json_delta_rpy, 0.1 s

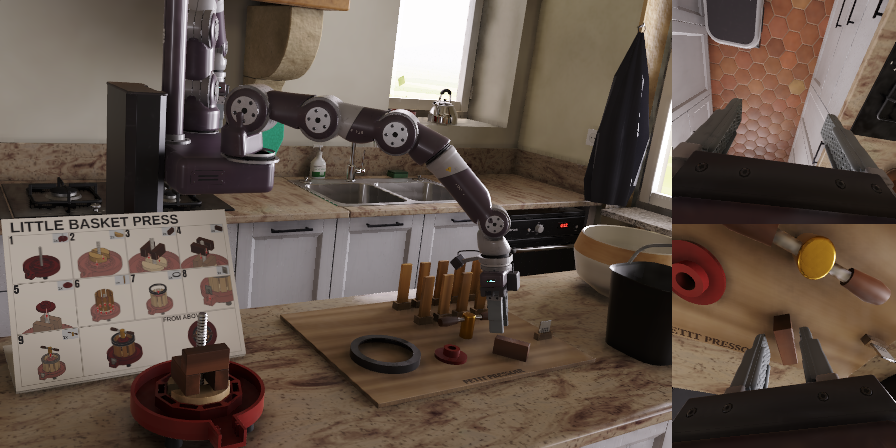R 485 -595 75, 12 -17 -98, 82 57 0, 37. L 192 416 352, 0 0 -100, 0 100 0, 94. Base. Camera -546 -1574 623, 50 82 -26, 86 -50 10

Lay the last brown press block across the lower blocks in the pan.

{"right": {"position": {"x": 2.1, "y": -2.6, "z": -9.4}}, "left": {"position": {"x": 0.2, "y": -0.4, "z": 0.1}}}
